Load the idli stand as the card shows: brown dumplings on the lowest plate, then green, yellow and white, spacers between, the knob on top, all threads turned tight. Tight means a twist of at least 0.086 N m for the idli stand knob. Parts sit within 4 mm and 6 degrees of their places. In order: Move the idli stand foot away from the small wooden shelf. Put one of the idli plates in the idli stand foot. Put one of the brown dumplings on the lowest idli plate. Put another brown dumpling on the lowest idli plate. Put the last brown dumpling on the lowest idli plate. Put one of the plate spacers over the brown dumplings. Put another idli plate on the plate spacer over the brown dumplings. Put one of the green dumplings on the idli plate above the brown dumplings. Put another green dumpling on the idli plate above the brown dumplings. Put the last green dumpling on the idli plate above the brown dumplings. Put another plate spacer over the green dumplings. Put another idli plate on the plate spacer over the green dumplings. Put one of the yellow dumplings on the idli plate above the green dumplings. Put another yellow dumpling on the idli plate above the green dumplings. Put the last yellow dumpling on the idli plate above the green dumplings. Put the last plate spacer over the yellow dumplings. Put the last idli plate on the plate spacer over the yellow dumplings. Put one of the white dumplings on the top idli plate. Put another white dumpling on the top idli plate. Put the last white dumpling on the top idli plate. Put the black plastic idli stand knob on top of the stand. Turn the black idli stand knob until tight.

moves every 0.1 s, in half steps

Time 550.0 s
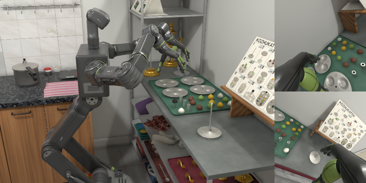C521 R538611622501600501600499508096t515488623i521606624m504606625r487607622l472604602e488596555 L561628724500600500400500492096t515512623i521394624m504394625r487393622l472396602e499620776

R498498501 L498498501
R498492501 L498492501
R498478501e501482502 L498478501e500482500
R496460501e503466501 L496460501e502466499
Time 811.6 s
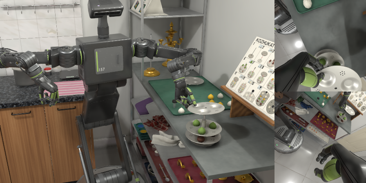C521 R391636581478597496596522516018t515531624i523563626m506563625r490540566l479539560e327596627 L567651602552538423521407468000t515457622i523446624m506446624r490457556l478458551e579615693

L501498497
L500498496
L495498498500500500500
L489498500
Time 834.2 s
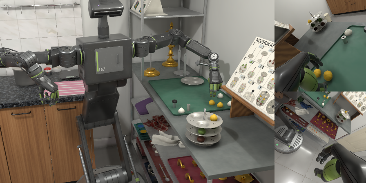C521 R391636582478597496596522516018t515531624i523563626m506563625r490540566l479539560e327596627 L611674694499600497506503600048t515485624i524422625m506421625r490460566l479461559e557598756

hold
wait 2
L499498496
hold
hold
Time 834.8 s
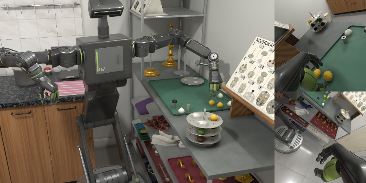C521 R391636582478597496596522516018t515531624i523563626m506563625r490540566l479539560e327596627 L610674694500600497506503600048t515485624i524422625m506421625r490460566l479461559e557598756

hold
L502512495
L505526492
L506540489
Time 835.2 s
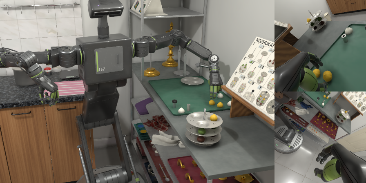C521 R391636582478597496596522516018t515531624i523563626m506563625r490540566l479539560e327596627 L611678693500600497506503600048t515485624i524422625m506421625r490460566l479461559e558599754

L505548492499502498500
L504542494
L501530497500500500500t500495500i500505500m500505500
L497518499
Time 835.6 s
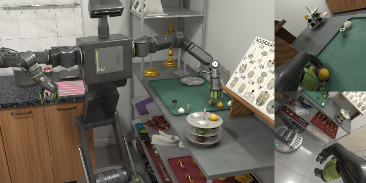C521 R391636582478597496596522516018t515531624i523563626m506563625r490540566l479539560e327596627 L612686692500600497507503600047t515484624i524423625m506422625r490460566l479461559e561602751

L497508499i500505500m500505500
L500502500t500496500i500505500m500505500
L500502500i500505500m500505500
Lt500497500i500505500m500505500
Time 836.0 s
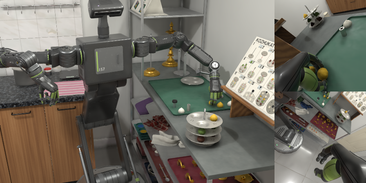C521 R391636582478597496596522516018t515531624i523563626m506563625r490540566l479539560e327596627 L612687692500600497507503600034t515479624i524430625m506429625r490460566l479461559e562602750

L499502498t500497500i500505500m500505500
Lt500496500i500505500m500505500
Lt500501500i500500499m500505500
Lt501497499i500502499m500501499
Lt501492499i499504499m500502499r500500498l500500499
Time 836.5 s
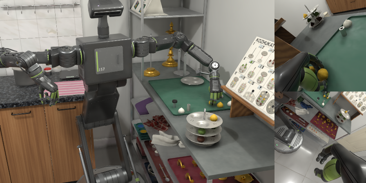C521 R391636582478597496596522516018t515531624i523563626m506563625r490540566l479539560e327596627 L612688692500600497507503600030t515478624i524433625m506434625r490460566l479461559e562602750

Lt501487498i499506499m500503498r500500497l501500497
hold
L500490500i499507499m500505498r500500497
L499474498r500500497l501499498
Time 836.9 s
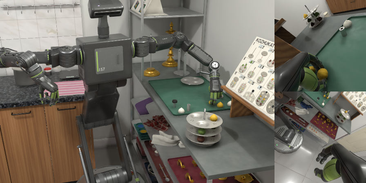C521 R391636582478597496596522516018t515531624i523563626m506563625r490540566l479539560e327596627 L612686692500600497507503600026t515475624i523434625m506434625r490460563l479461556e562602750

L492452495t501489498m500506499l500500498
L480432486500502500500i500507498r500500497l500500498
L459434471500506500500l500500498
L437452454500510500500m500505498r500499497l500499498
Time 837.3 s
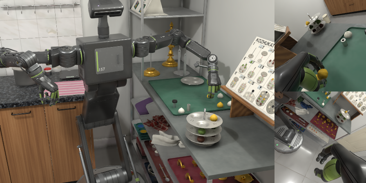C521 R391636582478597496596522516018t515531624i523563626m506563625r490540566l479539560e327596627 L606674688500600497510503599024t515475624i524436625m506436625r490460560l479460553e558598755

L424468442500512500500
L420476437500514500500
L420478437500514500500r500499498l500499498
L423476435501512502500
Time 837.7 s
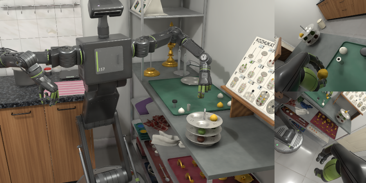C521 R391636582478597496596522516018t515531624i523563626m506563625r490540566l479539560e327596627 L589669675500600497520503598023t515474624i524436625m506437625r490459557l478459552e556594756

L429472429499512503500
L437470421498514501500
L450468416500510500500r500498499
L461466410500500500500
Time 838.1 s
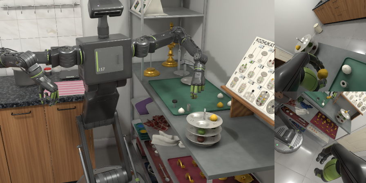C521 R391636582478597496596522516018t515531624i523563626m506563625r490540566l479539560e327596627 L576663658500600497527503596023t515474624i524436625m506437625r490458556l478459551e561594751

L473464408500492500500
L483462406498490501500
L494462406498488501500
L502462405500488500500
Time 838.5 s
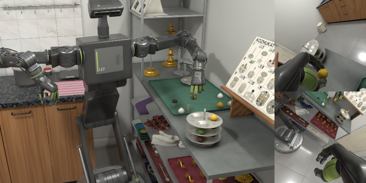C521 R391636582478597496596522516018t515531624i523563626m506563625r490540566l479539560e327596627 L573656640500600497521503598023t515474624i524436625m506437625r490457556l478459551e570597738

L504462404500488500500t502489497m500503499
L503464402500486500500
L500468401500486500500
L496474401500486500500e526518406
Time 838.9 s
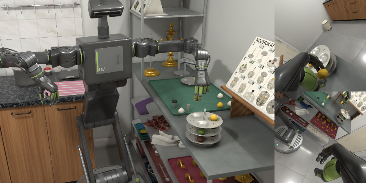C521 R391636582478597496596522516018t515531624i523563626m506563625r490540566l479539560e327596627 L574648616499600497510503599023t515474624i524436625m507436625r490457556l478459551e578604720

L490482403499484498500
L484488410499482498500
L480496426499484498500
L483500451497488499500
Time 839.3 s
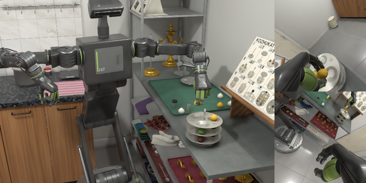C521 R391636581478597496596522516018t515531624i523563626m506563625r490540566l479539560e327597627 L571646599500600497499503600023t515474624i524436625m507436625r490457556l478459551e580607700

L490502474498492501500
L495502491
L498500501
hold
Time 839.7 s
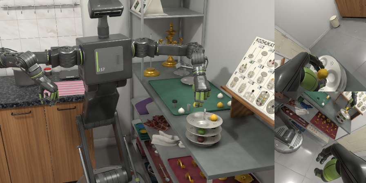C521 R391636582478597496596522516018t515531624i523563626m506563625r490540566l479539560e327596627 L569647596500600497495503600023t515474624i524436625m507436625r490457556l478459551e580608697

hold
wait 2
L500498504
L500498506
hold
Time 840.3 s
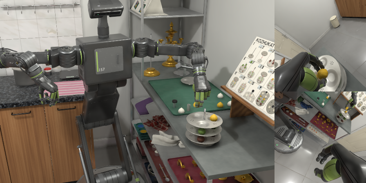C521 R391636581478597496596522516018t515531624i523563626m506563625r490540566l479539560e327597627 L569647596500600497496503600023t515474624i524436625m507436625r490457556l478459551e580608697

hold
hold
L500512500501500497500t503490498i498506498
L500528500
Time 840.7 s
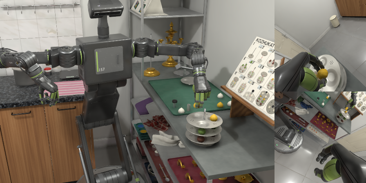C521 R391636581478597496596522516018t515531624i523563626m506563625r490540566l479539560e327597627 L569648596500600497496503600023t515474624i524436625m507436625r490457556l478459551e580608697

L500542500
L503548501
L501544504
L501532502
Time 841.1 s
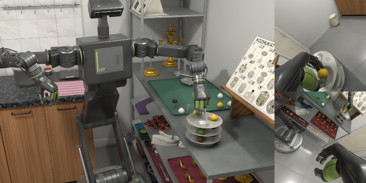C521 R391636581478597496596522516018t515531624i523563626m506563625r490540566l479539560e327597627 L570659596501600497496503600023t516474624i523435625m506436625r490457556l478459551e580611697

L499516503
Lt500493498i500505499m500502499
Lt500498500i500502500m500501500
L501498502t500501500i500499500m500499500
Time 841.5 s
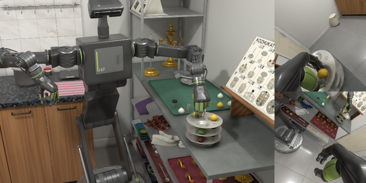C521 R391636581478597496596522516018t515531624i523563626m506563625r490540566l479539560e327596627 L570660596501600497496503600024t516474624i524435625m507436625r490457556l478459551e580612697

Lt500502500i499497500m500498500
Lm500498500
Li500499500
Lt501502500i500498500m500498500
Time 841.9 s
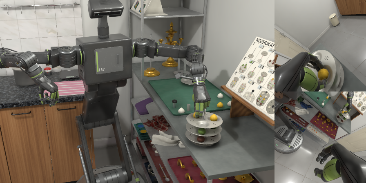C521 R391636581478597496596522516018t515531624i523563626m506563625r490540566l479539560e327597627 L570660596501600497496503600028t516476624i523432625m507434625r490457556l478459551e580612697

L499494503
L499492503t500504500i500496500m500493500r500501501l500500501
L501488502t499502500i500496500r500502504l500501503
L501488502t499502500i501496500l501503504
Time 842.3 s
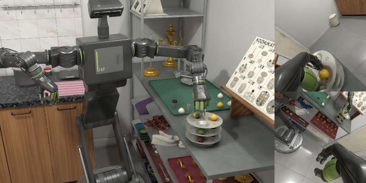C521 R391636581478597496596522516018t515531624i523563626m506563625r490540566l479539560e327597627 L570659596501600497496503600037t516480624i523428625m507427625r490458558l478459552e580611697

Lr500502507l501502505
L499496503r500501505l500501503
Lr500500504l500500502
Lr500500502l500500502
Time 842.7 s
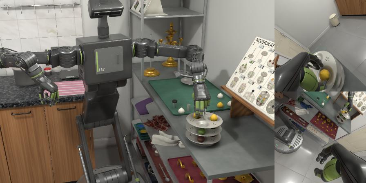C521 R391636581478597496596522516018t515531624i523563626m506563625r490540566l479539560e327597627 L570658596501600497496503600039t515480624i524426625m507427625r490460564l478461556e580611697

L499494503r500500502
L499480503l501500502
L500464506t500505500i500495500m500495500l501500502
L503454529500496500500
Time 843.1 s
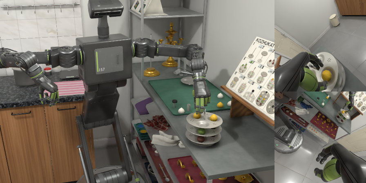C521 R391636581478597496596522516018t515531624i523563626m506563625r490540566l479539560e327597627 L570653596501600497495503600043t515482624i524424625m507424625r490460566l479461559e580610697

L505454556500492500500l500500501
L508472583500488500500
L511496601500488500500
L513508606501486502500
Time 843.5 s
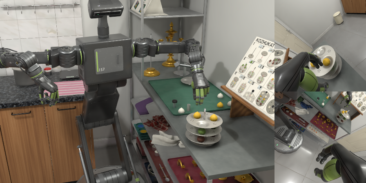C521 R391636582478597496596522516018t515531624i523563626m506563625r490540566l479539560e327596627 L572649612501600497488503599048t515485624i524422625m507422625r490460566l479461560e579606713

L513510605501486502500
L510510603501486502500
L511510605500486500500
L511510605500486500500e446468598
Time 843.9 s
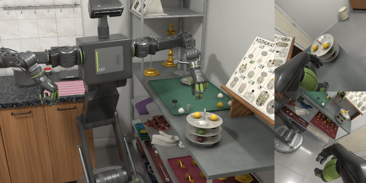C521 R391636582478597496596522516018t515531624i523563626m506563625r490540566l479539560e327597627 L575652637502600497476504597048t515485624i524422625m507422625r490460566l479461560e572599736

L513510605501486502500e438472595
L516510603501486502500
L522512601502484499500
L531518597502482499500
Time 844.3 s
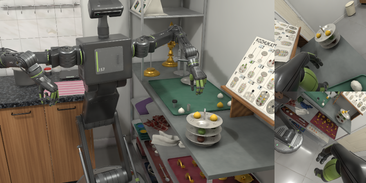C521 R391636582478597496596522516018t515531624i523563626m506563625r490540566l479539560e327597627 L579654659502600497465504594048t515485624i524422625m507422625r490460566l479461560e557592755

L540520592500482500500
L550524586500482500500e449486539
L559528580501480502500e463496527
L572530569501482502500e485502510
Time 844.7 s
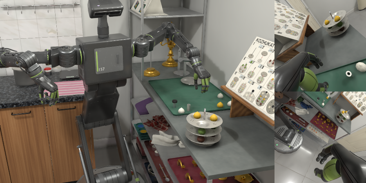C521 R391636582478597496596522516018t515531624i523563626m506563625r490540566l479539560e327596627 L590660677501600497452503588048t515485624i524422625m507422625r490460566l479461560e546588763

L581534554502484499500e504508499
L590536538502484499500e523516487
L594536526500484500500
L592536511500486500500
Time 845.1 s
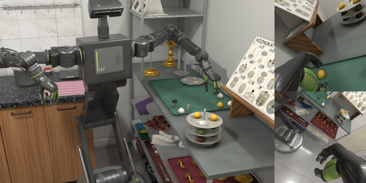C521 R391636582478597496596522516018t515531624i523563626m506563625r490540566l479539560e327597627 L609668685501600498442503582049t515485624i524422625m507422625r490460566l479461560e550591761

L584534502501488497500
L565524496501492497500
L542514497
L520506497500498500500
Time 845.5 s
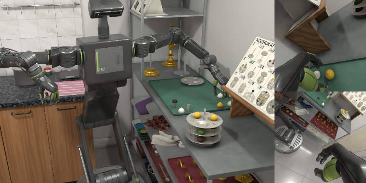C521 R391636582478597496596522516018t515531624i523563626m506563625r490540566l479539560e327597627 L622673685502600498439503579049t515485624i524422625m507422625r490460566l479461560e557595755

hold
hold
hold
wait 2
L499498498
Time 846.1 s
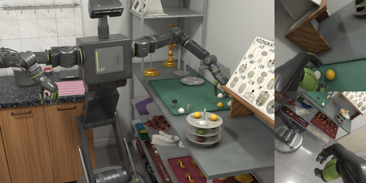C521 R391636582478597496596522516018t515531624i523563626m506563625r490540566l479539560e327597627 L622673685502600498438503579049t515485624i524422625m507422625r490460566l479461560e558596754

L499498496
hold
hold
hold
L500512494
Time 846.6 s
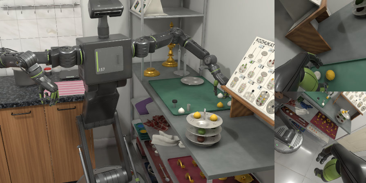C521 R391636582478597496596522516018t515531624i523563626m506563625r490540566l479539560e327597627 L622673684502600498438503579049t515485624i524422625m507422625r490460566l479461560e558596754

L501528491
L500542489499498498500
L501550491
L500544496
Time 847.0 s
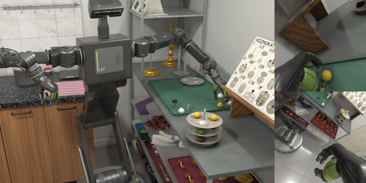C521 R391636582478597496596522516018t515531624i523563626m506563625r490540566l479539560e327597627 L622682682502600497438504578049t515485624i524422625m507422625r490460566l479461560e561597751

L501532497t500494500i500505500m500505500
L500518500
Li500505500m500505500
L498502501t500496500i500505500m500505500
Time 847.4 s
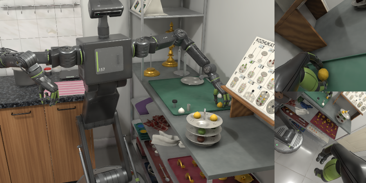C521 R391636582478597496596522516018t515531624i523563626m506563625r490540566l479539560e327597627 L622686682503600497438504578038t515480624i524426625m507426625r490460566l479461560e563598749

L498502501t500497500i500505500m500505500
L500504500t499497500i500505500m500505500
Lt499497500i500505500m500505500
L499500498t500501500i499500500m500505500
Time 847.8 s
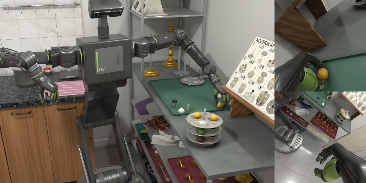C521 R391636582478597496596522516018t515531624i523563626m506563625r490540566l479539560e327597627 L622687682503600497438504578031t515477624i524431625m507432625r490460566l479461560e563598748

Lt500497500i499501500m500501500
Lt501492498i499502499m500502498r500500498l500499498
Lt501489498i500504499m499502498r500500497l501500497
L500496500t501492499i500503499l501500497
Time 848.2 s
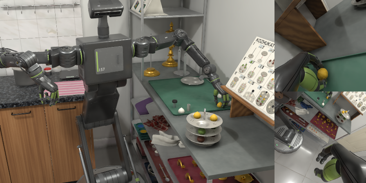C521 R391636582478597496596522516018t515531624i523563626m506563625r490540566l479539560e327597627 L622687682502600497438504578029t515476624i523432625m506432625r490460563l479461557e563598748

L500480500t501493499i500505499m500504499r500500497l501499497
L497458499r500500497l500500498
L480436497500506500500t501493498i499506499m500504499l500500498
L462420495500512500500t501492498r500500497l500500498e465488537
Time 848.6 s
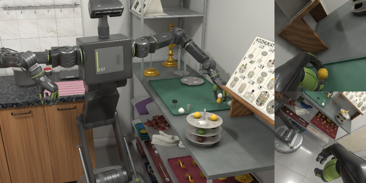C521 R391636582478597496596522516018t515531624i523563626m506563625r490540566l479539560e327597627 L620677682503600497440504580027t515475624i524433625m506434625r491460560l479461555e560596752

L435426493501520502500t501491498m500504499l500499498e456486543
L411438492501526502500t501490498i500506499m500504499r500499497l500499498e451490545
L402448491500530500500t501490498l500499498e451488540
L401450489500532500500t501490498m500504499e454490535
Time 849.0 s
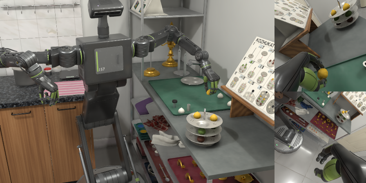C521 R391636582478597496596522516018t515531624i523563626m506563625r490540566l479539560e327596627 L602664681503600497456504590025t515474624i524434625m506434625r491459557l479459552e550593761

L399450490501532502500t501490498i499506498m500505499r499499499l500499499
L399450488501532502500
L400450485501532502500
L403452477499532503500t501489498i499506499r500499499
